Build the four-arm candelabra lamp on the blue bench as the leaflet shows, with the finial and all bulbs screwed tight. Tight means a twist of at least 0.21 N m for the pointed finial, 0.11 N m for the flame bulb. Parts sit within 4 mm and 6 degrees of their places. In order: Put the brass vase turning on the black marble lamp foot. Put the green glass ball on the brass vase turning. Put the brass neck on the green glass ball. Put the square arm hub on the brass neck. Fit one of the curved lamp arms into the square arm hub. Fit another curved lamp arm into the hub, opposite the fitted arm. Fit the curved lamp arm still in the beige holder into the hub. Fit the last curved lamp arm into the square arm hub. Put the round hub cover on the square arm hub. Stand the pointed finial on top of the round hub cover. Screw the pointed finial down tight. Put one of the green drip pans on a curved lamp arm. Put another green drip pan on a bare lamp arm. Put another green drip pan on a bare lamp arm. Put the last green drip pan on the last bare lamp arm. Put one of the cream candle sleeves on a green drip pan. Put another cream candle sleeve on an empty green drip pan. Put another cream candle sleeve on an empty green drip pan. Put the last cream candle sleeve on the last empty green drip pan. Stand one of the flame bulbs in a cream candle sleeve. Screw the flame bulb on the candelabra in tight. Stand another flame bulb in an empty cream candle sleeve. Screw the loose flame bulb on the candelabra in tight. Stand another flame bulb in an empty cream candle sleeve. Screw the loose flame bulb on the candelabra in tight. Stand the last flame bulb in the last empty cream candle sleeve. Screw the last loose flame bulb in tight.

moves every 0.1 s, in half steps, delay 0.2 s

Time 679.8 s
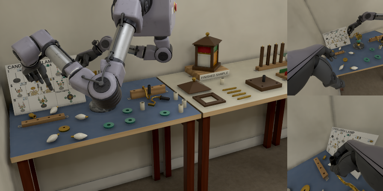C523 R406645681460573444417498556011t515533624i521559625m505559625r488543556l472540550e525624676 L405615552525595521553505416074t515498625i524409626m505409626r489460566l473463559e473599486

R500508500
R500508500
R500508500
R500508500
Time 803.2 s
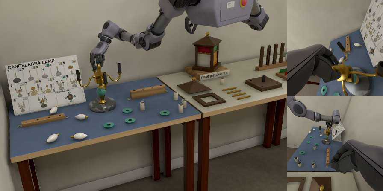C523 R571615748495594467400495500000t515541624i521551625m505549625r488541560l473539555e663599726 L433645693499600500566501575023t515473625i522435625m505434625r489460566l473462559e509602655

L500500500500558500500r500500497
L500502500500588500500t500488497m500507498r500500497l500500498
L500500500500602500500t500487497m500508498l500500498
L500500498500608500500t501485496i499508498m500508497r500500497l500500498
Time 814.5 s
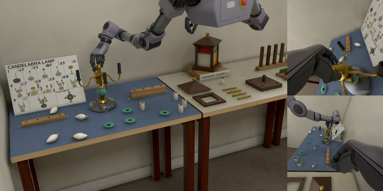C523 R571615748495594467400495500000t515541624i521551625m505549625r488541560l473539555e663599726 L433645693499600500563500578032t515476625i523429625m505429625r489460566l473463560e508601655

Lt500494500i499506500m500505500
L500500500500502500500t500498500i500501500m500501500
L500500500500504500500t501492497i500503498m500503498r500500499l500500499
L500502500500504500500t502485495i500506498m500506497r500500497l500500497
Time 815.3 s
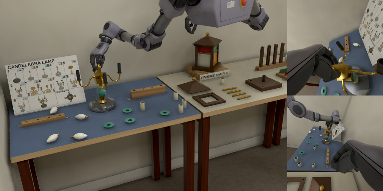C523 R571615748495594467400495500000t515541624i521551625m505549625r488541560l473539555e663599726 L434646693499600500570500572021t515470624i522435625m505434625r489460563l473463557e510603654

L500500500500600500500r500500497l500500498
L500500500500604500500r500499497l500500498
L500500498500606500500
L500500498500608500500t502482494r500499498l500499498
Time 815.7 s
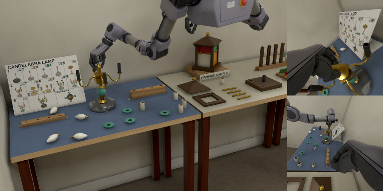C523 R571615748495594467400495500000t515541624i521551625m505549625r488541560l473539555e663599726 L434646693500600500599500516020t515470624i522435625m505435625r488459559l473463555e517614643

L500500498500608500500
L500500500502606500500
L500500500502608500500r500499499l500499498
L500500500500608498500
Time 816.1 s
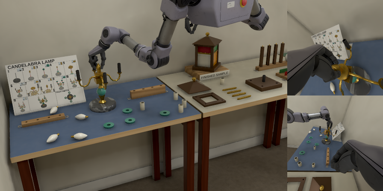C523 R571615748495594467400495500000t515541624i521551625m505549625r488541560l473539555e663599726 L434646692499600499582500442020t515471624i522435625m505435625r488458557l473462553e514619629

L498500500500608498500
L498500500502608498500
L498500498502606496500
L498500500500608496500
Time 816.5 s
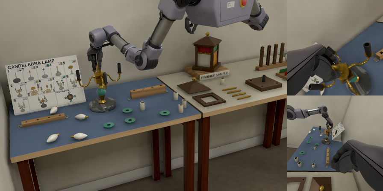C523 R571615747495594467400495500000t515541624i521551625m505549625r488541560l473539555e663599726 L434646692498600499518500402020t515471624i522436625m505435625r488458556l472461551e499615620

L498500500500608498500
L498500500500608498500
L498500500500594498500
L498498502498578498500t499482495m500506498l500499500
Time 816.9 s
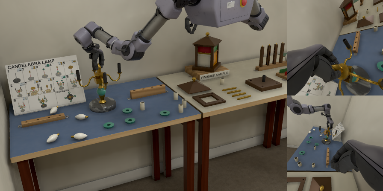C523 R571615747495594467400495500000t515541624i521551625m505549625r488541560l473539555e663599726 L434646692498600500445499417020t516470624i522435625m505435624r488458556l472461551e485602629

L500498502498564498500
L500498502498556498500
L500498502498536498500
L502498502498514500500
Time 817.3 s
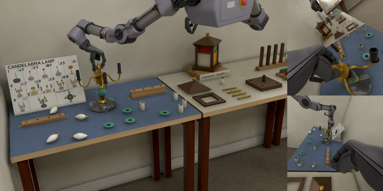C523 R571615747495594467400495500000t515541624i521551625m505549625r488541560l473539555e663599726 L433646692499600501411500454020t516470624i522435625m505435625r488458556l472460551e478584644

hold
hold
L502500504t500487496i500507498m500506498
L502500504500496498500t500496499i500502499m500502499
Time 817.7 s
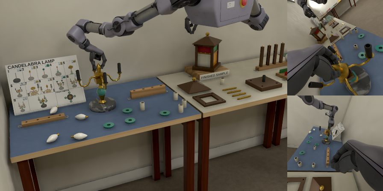C523 R571615748495594467400495500000t515541624i521551625m505549625r488541560l473539555e663599726 L433646692499600500409499460020t515470624i522435625m505434625r488458556l472460551e477581647

L502500506500492498500t500501500i500499500m500499500
L502500504500484500500
L502500504498462500500i500499500m500499500
L504500500498438498500t499500500i500499500m500498500
L504500500500424498500t500501500i500497500m500496500
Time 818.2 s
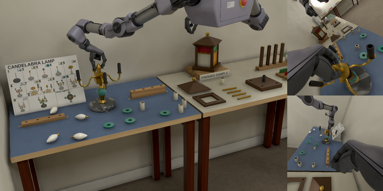C523 R571615748495594467400495500000t515541624i521551625m505549625r488541560l473539555e663599726 L433646693499600500412499452024t516473625i522433625m505434625r488458556l472460551e479588642

L504502500502410500500t501504499i500496500m500496500r500501503l500501502
L504502500502396500500t501504499r500501505l501502505
L502502500502392498500t501504499r500501505l501502506
L500500502502392500500t500501500r500501506l500501505
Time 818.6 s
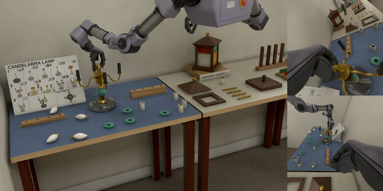C523 R571615748495594467400495500000t515541624i521551625m505549625r488541560l473539555e663599726 L434646692499600499463499407032t515477624i523429625m505429625r488459559l473461553e488606626

L500500502502390500500r500501505l500500504
L502502502502390500500
L498502502500390502500
L498500502500390502500r500500501
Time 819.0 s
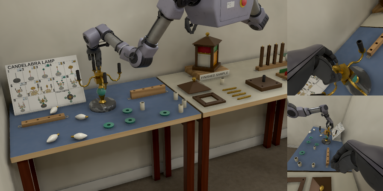C523 R571615748495594467400495500000t515541624i521551625m505549625r488541560l473539555e663599726 L434646693500600500531500405034t515478624i523429625m505429625r489460565l473462559e503617621

L498500502500390502500
L500502500498392500500
L498500502498390500500
L498500502498390500500
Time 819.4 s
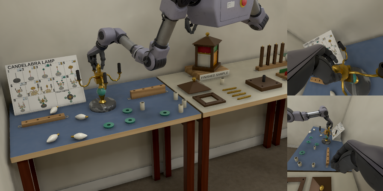C523 R571615748495594467400495500000t515541624i521551625m505549625r488541560l473539555e663599726 L434646693500600501589500455034t515478624i523429625m505429625r489460566l473462559e516618633

L498500502496392502500
L500500502496392500500
L500500502498390500500
L498498500498398500500
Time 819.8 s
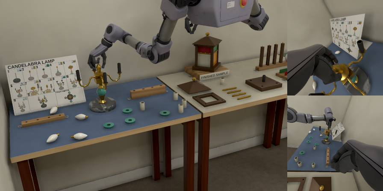C523 R571615748495594467400495500000t515541624i521551625m505549625r488541560l473539555e663599726 L434646693500600501595500531034t515478624i523429625m505429625r489460566l473462559e515611647

L498496500496438500500
hold
hold
hold
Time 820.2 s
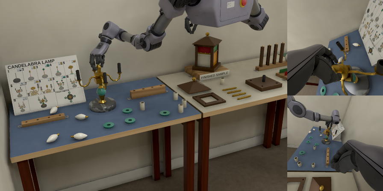C523 R571615748495594467400495500000t515541624i521551625m505549625r488541560l473539555e663599726 L433646693499600500563500577034t515478624i523429625m505429625r489460566l473462559e508601655

L500500500500500500500t500499500i500502500m500501500
Lt500496500i500505500m500504500
L502500500500502500500
L500500500t500496500i500505500m500504500
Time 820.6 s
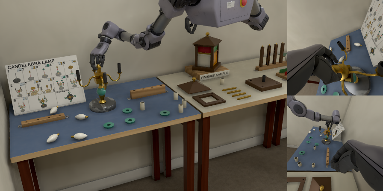C523 R571615748495594467400495500000t515541624i521551625m505549625r488541560l473539555e663599726 L433646693500600500563500578031t515476624i522431625m505430625r489460566l473462559e508601655

L500500500500504500500t500497500i500504500m500504500
L500500500500506500500t500497500i500501500m500504500
L500500500500514500500t499500500i500501500m500499500
L500502502500528500500t500493499i500504499m500502499r500500499l500500499
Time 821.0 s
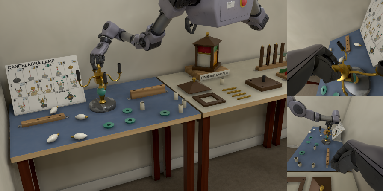C523 R571615748495594467400495500000t515541624i521551625m505549625r488541560l473539555e663599726 L433646693499600500565500576024t515473624i522435626m505435625r489460566l473462559e509602655

L502502502500558500500t501487496i499508497m500505497r500500497l500500497
L502502500500588500500t502483495i499510497m500509497
L504502498500604500500r500500497
L502500498500608500500t501484495i499510497m500509497r500500497l500500498
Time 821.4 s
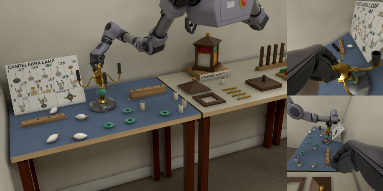C523 R571615748495594467400495500000t515541624i521551625m505549625r488541560l473539555e663599726 L434646693500600500589500545021t516471624i522436625m505434625r489460564l473462557e515610648

L502500498500608500500l500500498
L502500498500608500500r500500497l500500498
L500500498500606500500t500484495l500499498
L500500498502606500500r500499497l500499498
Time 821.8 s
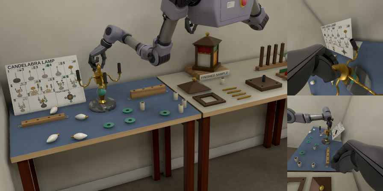C523 R571615748495594467400495500000t515541624i521551625m505549625r488541560l473539555e663599726 L434646693500600499595500469020t516471624i522436625m505435625r489460560l473462555e517618635

L500500496502608500500
L498500496500606498500i499509498r500499498l500499498
L498500498500606498500
L498500498500606498500r500499498
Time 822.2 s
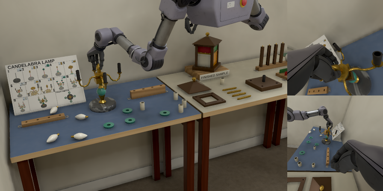C523 R571615748495594467400495500000t515541624i521551625m505549625r488541560l473539555e663599726 L434646692499600499547500412020t516471624i522436625m505435625r488459557l472461552e505618622

L498500496502608498500
L496500498500608498500
L496500498500610498500
L496500498500602498500
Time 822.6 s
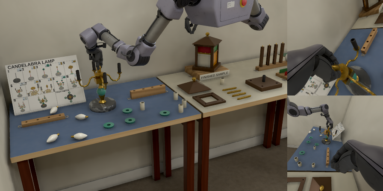C523 R571615748495594467400495500000t515541624i521551625m505549625r488541560l473539555e663599726 L434646692498600499471499404020t516471624i522437625m505436625r488458556l472460551e489608624

L496500498500586498500
L496500500498568498500
L496500500498558498500t498484495r500499500l500499499
L496500500498550500500
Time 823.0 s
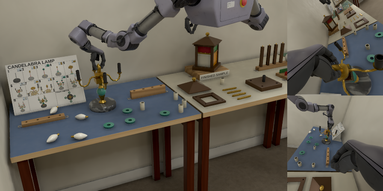C523 R571615748495594467400495500000t515541624i521551625m505549625r488541560l473539555e663599726 L434646692499600501421500439020t517471624i522436625m505436625r488458556l472460551e480592638

L498498500498528500500
L500498502498510500500
hold
hold
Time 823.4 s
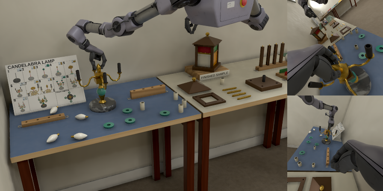C523 R571615747495594467400495500000t515541624i521551625m505549625r488541560l473539555e663599726 L434646692500600500409500460020t516470624i522436626m505435625r488457556l472459550e477580647

Lt499490497i500507498m500506498
L500500504500496500500t500498500i500502500m500501500
L502500506500492500500t500501500i500499500m500499500
L500500504500484500500
L500500504500462500500t499500500i500499500m500499500
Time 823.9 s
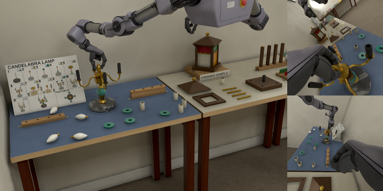C523 R571615747495594467400495500000t515541624i521551625m505549625r488541560l473539555e663599726 L434646692499600500409500458023t516472624i522435626m505435625r488457556l472459550e478582646

L500500502500438500500t499500500i500499500m500498500
L504500500500424500500t499502500i500497500m500496500
L502500500500408498500t500502499i500496499m500497500
L502502500502398498500t501502499i500497500
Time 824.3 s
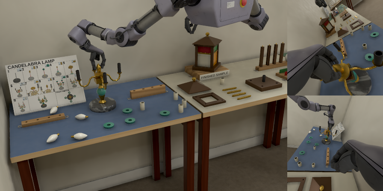C523 R571615748495594467400495500000t515541624i521551625m505549625r488541560l473539555e663599726 L434646693499600499432499427027t515475624i522433626m505432625r488457556l472459550e482597635

L502502500502392500500i500499500
L502500500502390500500
L500500502502390500500t500500501i500499500m500499500r500502504l500502503
L500500502502388500500r500501505l501503505
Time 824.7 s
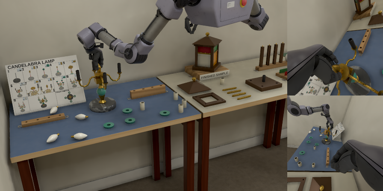C523 R571615748495594467400495500000t515541624i521551625m505549625r488541560l473539555e663599726 L434646693500600499510499401031t516476623i523430626m505431625r488457556l472459550e494612621

L500500502502388502500t499500501r500501505l501502506
L500500502500388502500r500501505l500501505
L498502502498388500500r500501505l500500504
L498502502498390500500t500501500r500501504
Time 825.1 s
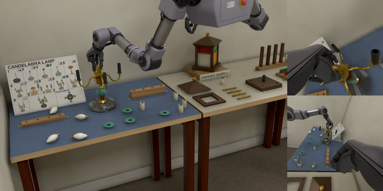C523 R571615748495594467400495500000t515541624i521551625m505549625r488541560l473539555e663599726 L434646693500600501572500430032t515477624i523429626m505430625r488458562l473462557e511619626

L498500502498392502500
L500500502498392502500r500501501
L500500502498388502500
L498498502498390502500
